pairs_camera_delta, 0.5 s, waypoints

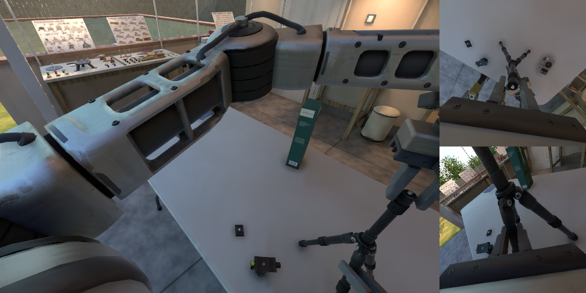R 289 269 422, -15 -30 94, 97 16 21, 18. L 310 82 314, 0 79 61, 88 29 -38, 30. Base. Camera 623, 0 -79 -61

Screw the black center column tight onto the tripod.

R: position x=+0 y=+0 z=+0 rotation rx=+0.2 ry=+0.0 rz=-0.1 grip=-3 | L: position x=+0 y=-1 z=-1 rotation rx=+0.3 ry=-47.0 rz=-36.2
